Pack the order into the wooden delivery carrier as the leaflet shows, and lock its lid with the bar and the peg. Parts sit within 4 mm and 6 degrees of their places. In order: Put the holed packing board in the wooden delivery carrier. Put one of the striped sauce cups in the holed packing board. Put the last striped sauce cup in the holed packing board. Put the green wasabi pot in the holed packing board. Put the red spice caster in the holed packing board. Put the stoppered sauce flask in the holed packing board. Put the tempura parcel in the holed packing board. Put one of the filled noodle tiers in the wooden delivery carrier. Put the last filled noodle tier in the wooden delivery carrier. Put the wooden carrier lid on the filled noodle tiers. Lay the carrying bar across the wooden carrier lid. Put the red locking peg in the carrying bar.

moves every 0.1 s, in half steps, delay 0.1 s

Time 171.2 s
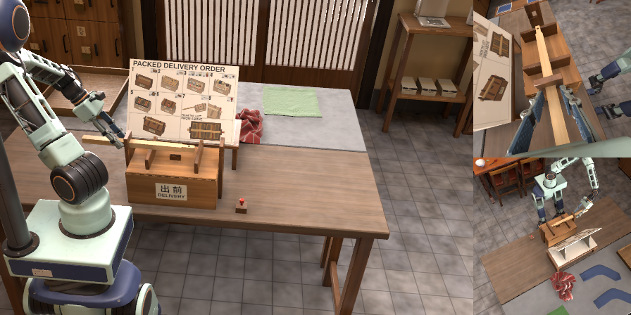C536 R407736594561579495493499400040e355632524

R498500501
hold
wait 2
R476498502
R449496503
R425496505
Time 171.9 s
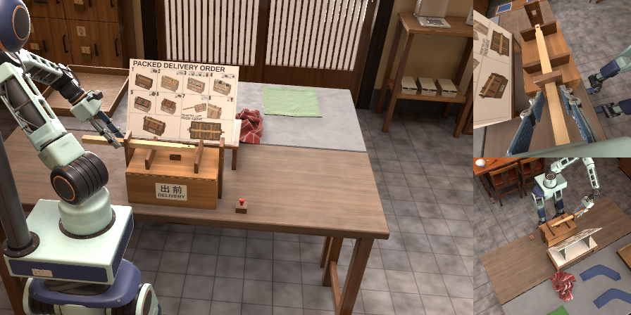C536 R403736594561579495493499400040e354632524

R413498507
R410500506
R419502506
R434502504
R449504503
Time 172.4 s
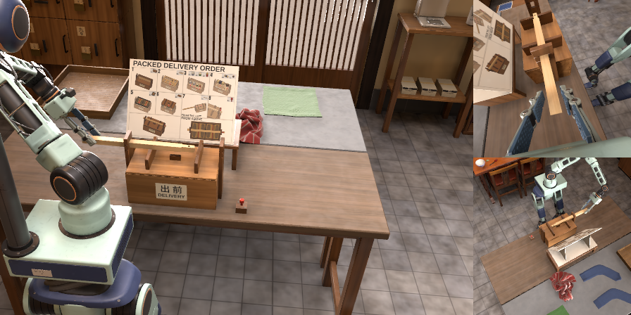C536 R381735596561579495493499400040e348637522

R465502503
R476502502
R488502500
R496500500500498500500
hold
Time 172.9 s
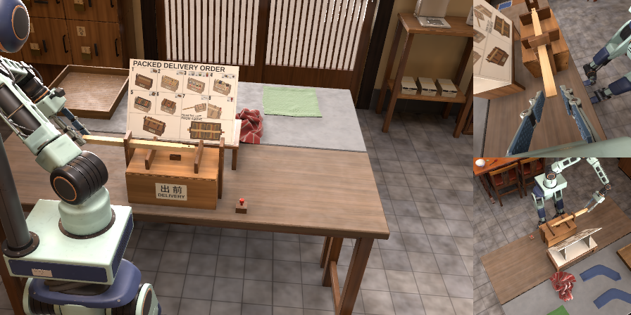C536 R374736596561579495493499400040e345641522

R500500500500500500460
hold
hold
hold
hold
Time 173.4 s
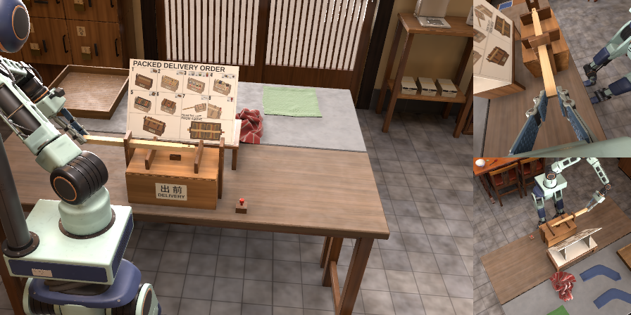C536 R374736596561579495493499400023e345641522

hold
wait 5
R521502500
R542502498
R559502495500500500500
R566502496
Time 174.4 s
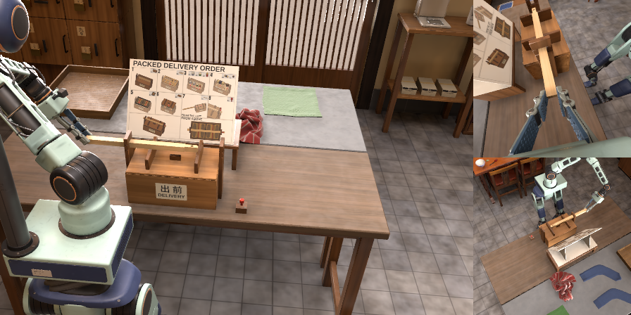C536 R379736596562578495493499400023e347638522

R562504496
R553504496499500498500
R542502498
R536500499500500500500
R530500500
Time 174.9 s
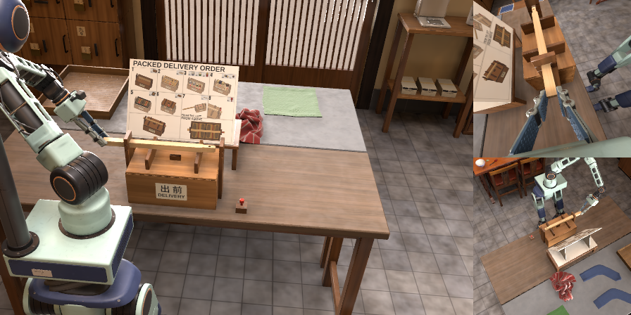C536 R393736595562578496494499400023e350636522

R527502499
R531502499
R540502499
R540502499
R533502498
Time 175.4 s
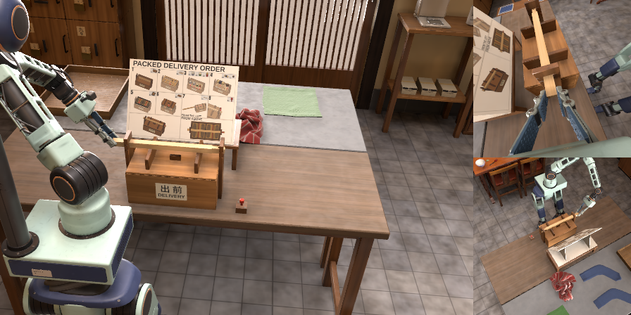C536 R402736594562578496493500400023e353633523

R525502500
R518502499
hold
R504502500
R503502501
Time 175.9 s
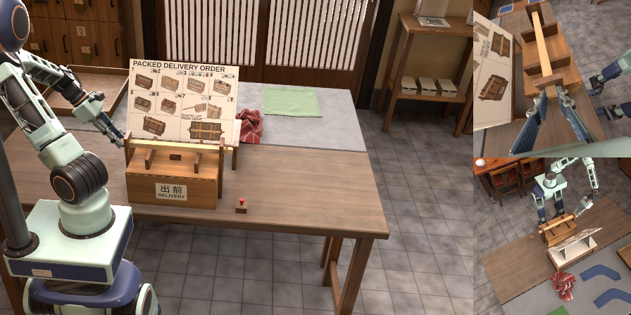C536 R407736594562578496493500400023e354632524

hold
hold
R503502501500500500517
hold
R503502501
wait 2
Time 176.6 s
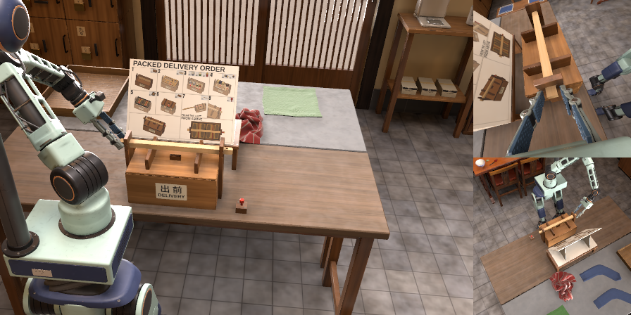C536 R407736594562578496493500400040e354632524

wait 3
R485484501
R471468502
R473458501500494500500
R488452502498488501500
R513448502499478503500
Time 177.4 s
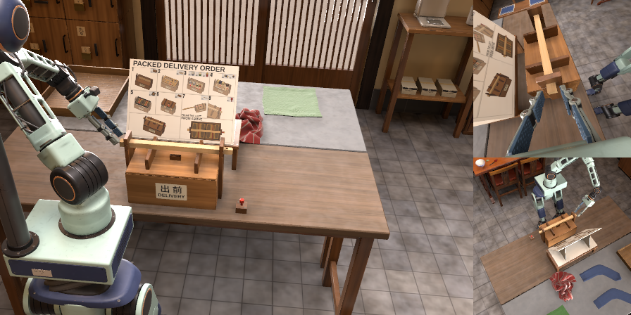C536 R403731594562578497495500400040e355630521

R534448504500470504500
R554458503499462507500
R567470502499456507500
R574484503498454505500
R577492503497454506500
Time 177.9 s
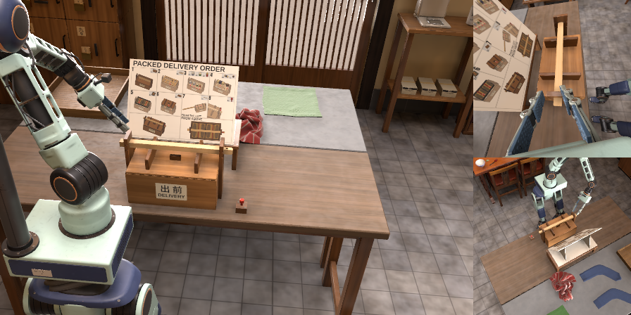C536 R413718595556581515526500403040e370615509

R577498503497454506500
R575500500497454506500
R575500495497454506500
R575500495494456506500
R569500492494458506500
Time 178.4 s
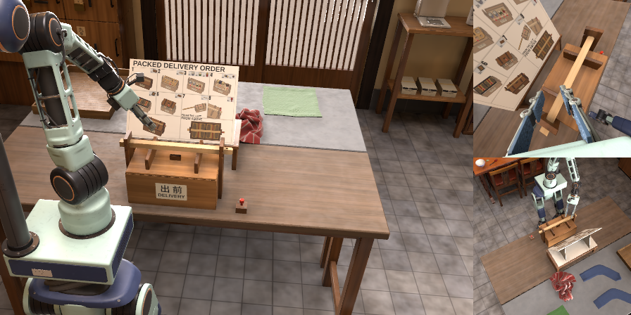C536 R433717595540585534565500424040e395605501

R560500490496460505500
R556500485496462502500
R553502485496464502500
R552506483495464503500
R549510478495466503500
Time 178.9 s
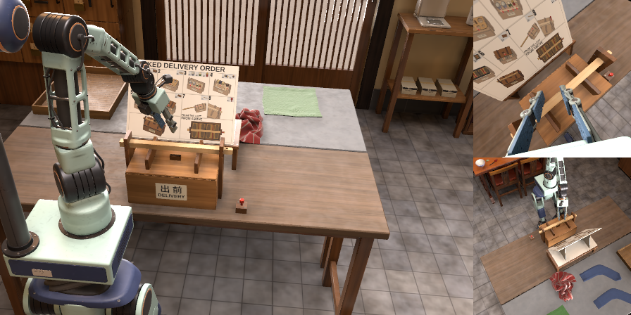C536 R452718591521589541589500455040e409603498

R549514473496464500500e525504512
R552518469496462500500e528506519
R564524458494458501500
R568530454494454501500
R568532449495452498500
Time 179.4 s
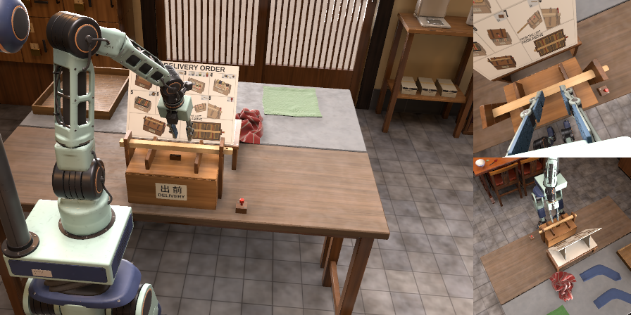C536 R465722584506591541599500484040e415605502

R571532446494452497500
R573532446492452498500
R573534451492454498500
R578536460491452496500
R581538469491452496500
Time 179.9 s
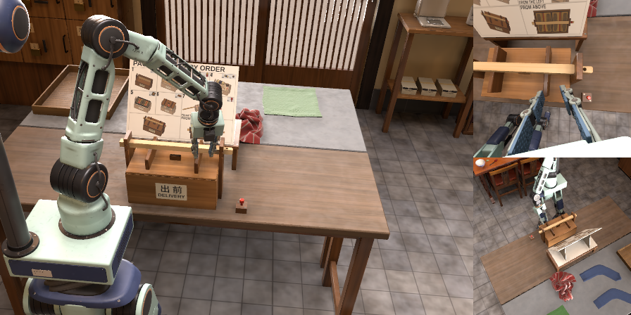C536 R484731570490593534596501528040e429611516

R584538479493454495500
R590540485493454495500
R590544490494454494500
R585548492494456494500
R572548495496464493500
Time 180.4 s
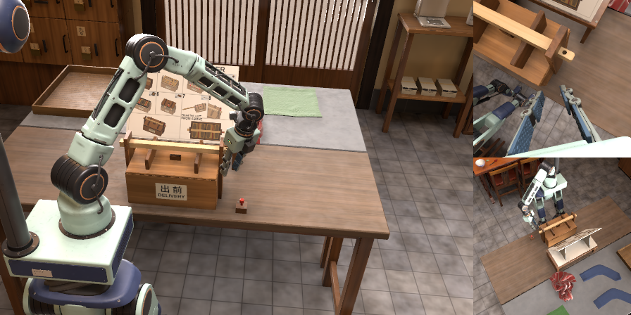C536 R510743564479596519571501570040e455630530

R557550496496472493500
R536552499499482494500
R515550503501490497500
R502538504
R499526503e500510512
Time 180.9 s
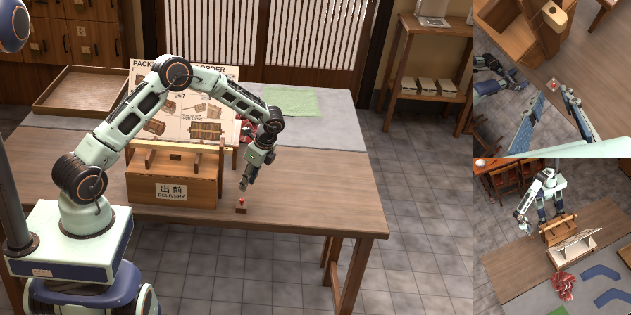C536 R521756563479597513556501583040e464641533

R498512501
hold
hold
hold
hold
hold
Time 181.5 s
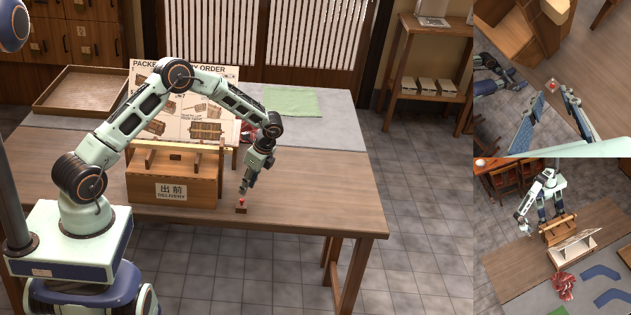C536 R520759564479597513556501583040e464642534

R496522502499500498500
R495544503
R494552506
R497548504
R495538503
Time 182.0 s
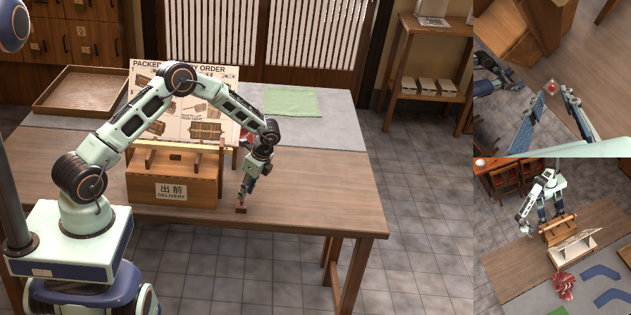C536 R519768564480597513556501583040e466645536

R496532502
R498522501
R500514500
R500506500
hold
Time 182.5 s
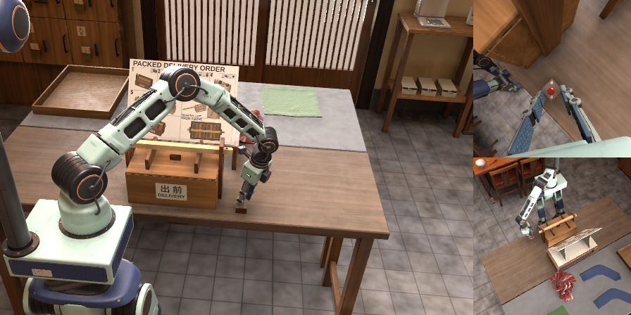C536 R519774565480597513556501583040e468649537

hold
R500500500500500500460
hold
hold
hold
hold
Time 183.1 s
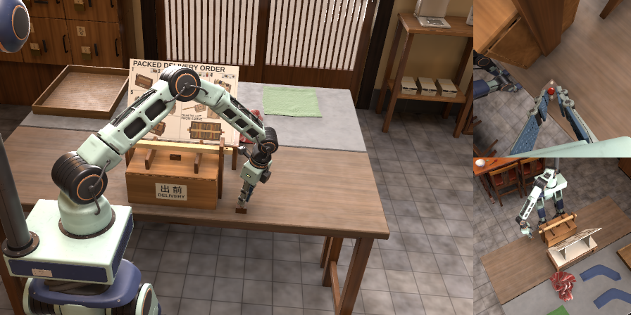C536 R519775565480597513556501583015e468650537

hold
hold
hold
R500480500
R498456501
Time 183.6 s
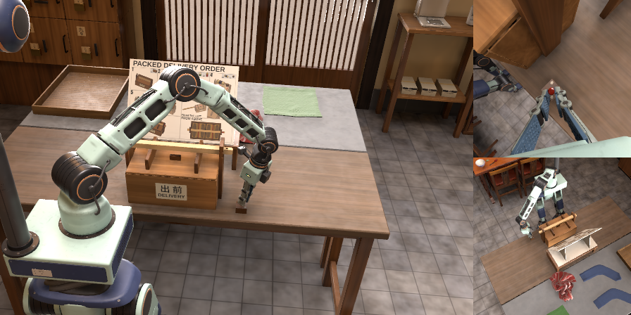C536 R519774565480597513556501583015e468650537

R498432508500496500500
R497420515500490500500e473468497
R496412525500482500500e470470500
R492408532498476501500e475474500
R493406538498472501500e481480499
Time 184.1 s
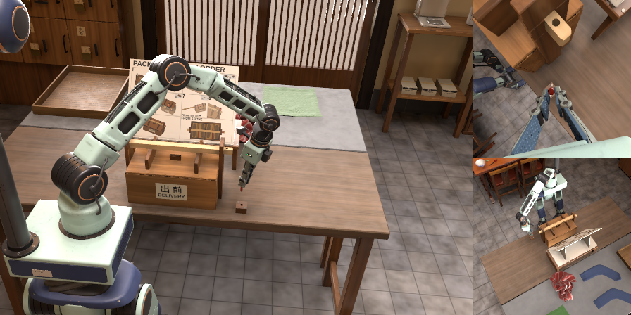C536 R518754569479597511548500588015e462641535

R493410541501472502500e485486501
R488412541501472502500
R488416541498472501500
R484428538498474501500
R481438536501476502500
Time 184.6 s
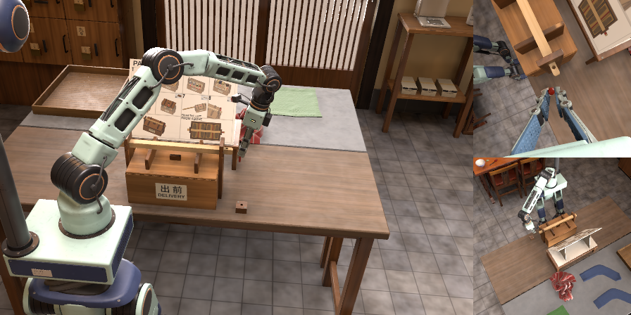C536 R515730580477597505523501597015e457637536

R478450530501480502500
R475464525500484500500
R473484517500488500500
R472498511
R476506506501498502500
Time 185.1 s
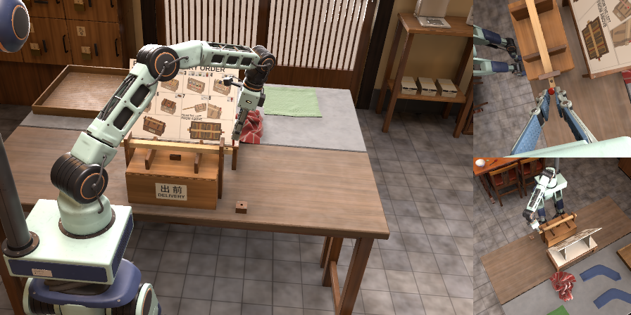C536 R508720587477597501508500600015e453634537

R485508501
R493506499
R498502501
hold
hold
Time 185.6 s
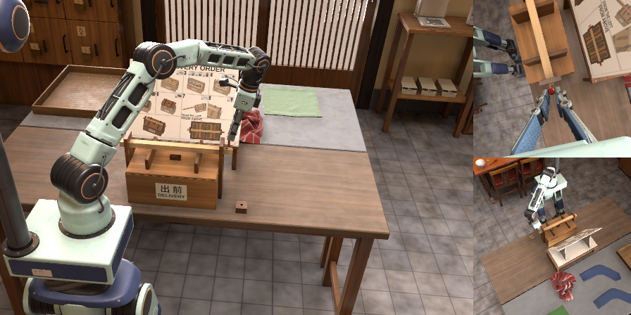C536 R506721587476597502507500600015e452634537

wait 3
R497502499
R494504501
R494506501
R494506501
R496506500
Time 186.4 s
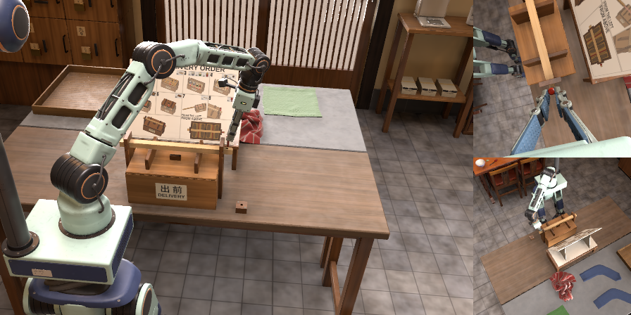C536 R505722587476597502507500600015e451633537

R496506500
R497508499
R498508501
R500510500
R500512500
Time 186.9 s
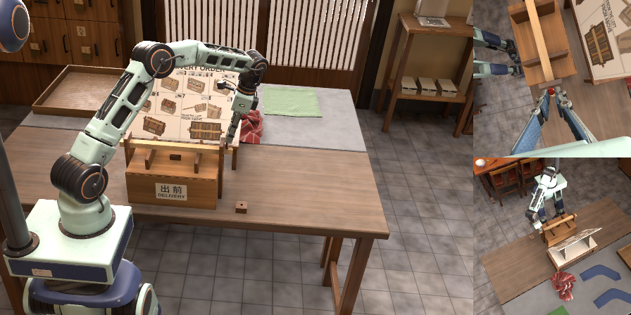C536 R504724587476597502507500600015e451633537

R500508500
hold
hold
R500512500
R500524500
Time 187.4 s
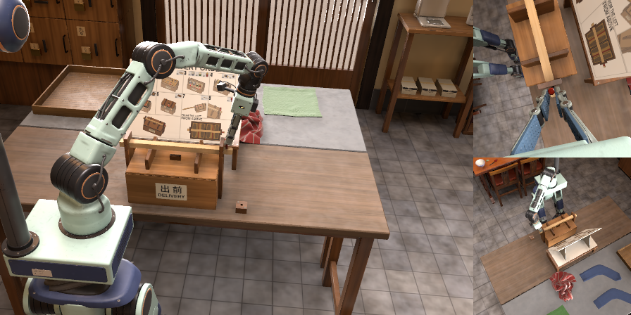C536 R504725587476597502507500600015e451634538

R500528500
R502522499
R500514500
R500510500
hold
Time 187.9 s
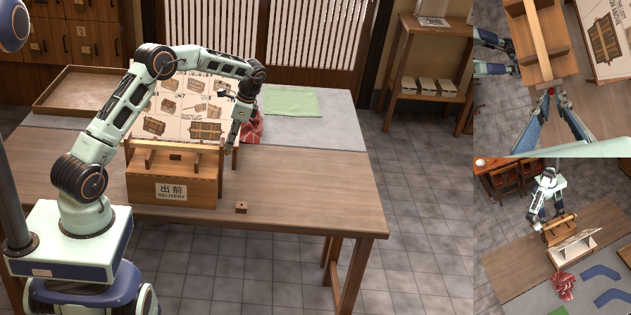C536 R504731587476597501507500600015e452635538

R500502500500500500515
hold
hold
hold
hold
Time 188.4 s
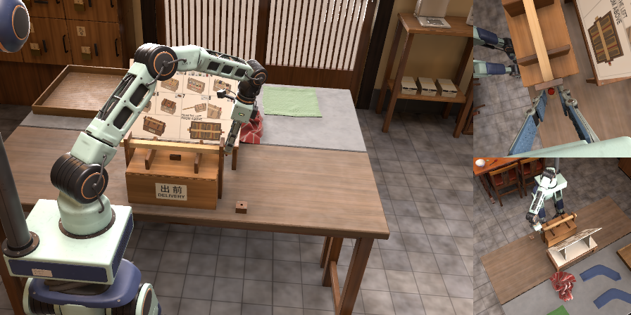C536 R504732587476597501507500600030e452635538

hold
R509482500
R514462497499500498500e497500499
R508444493e492490493
R496432493500500500530e488480486
R490432490
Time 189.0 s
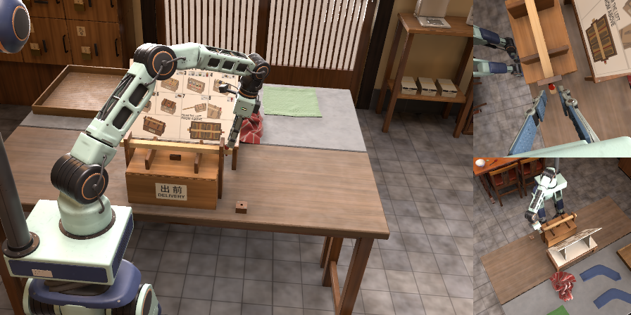C536 R506725587477597501507501600030e451634538

R483440486
R483448486
R486456487
R491468491
R493476495
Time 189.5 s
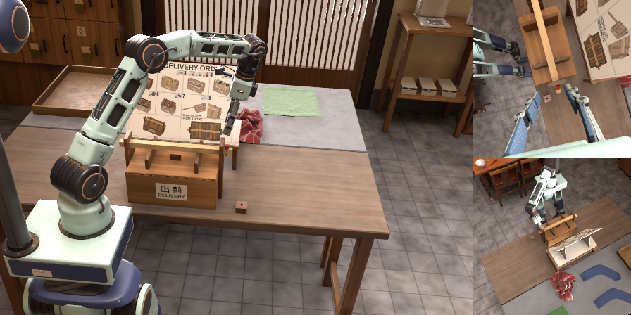C536 R502709583477597501508500600060e447627532

hold
hold
hold
R500500500
hold
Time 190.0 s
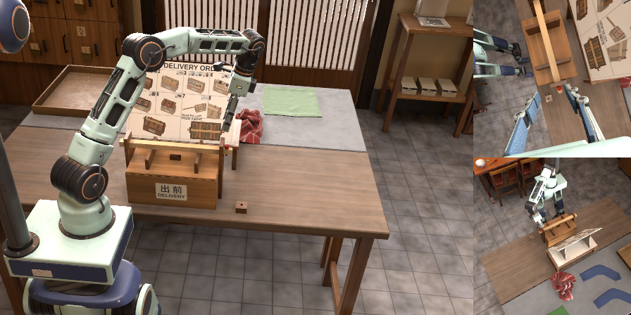C536 R501706583477597501507501600060e446626532

hold
hold
hold
hold
hold
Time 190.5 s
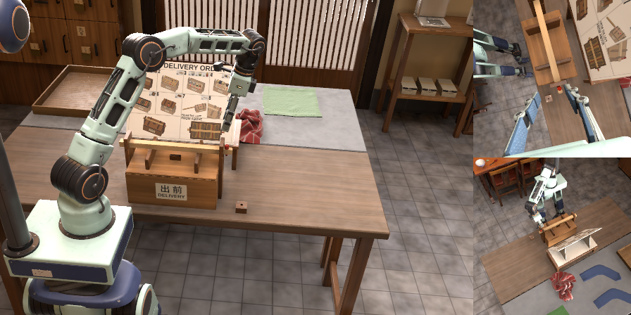C536 R501705583476597501507501600060e446626531

hold
hold
hold
hold
hold
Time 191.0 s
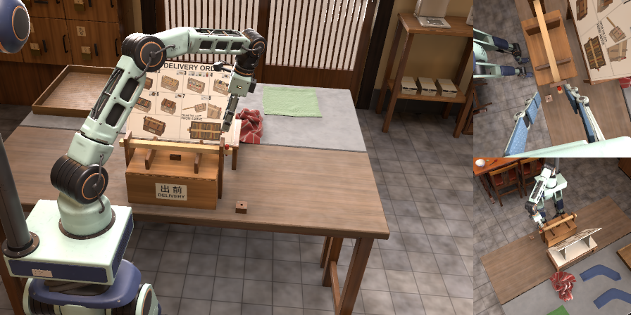C536 R501705583476597501507501600060e446626531

done
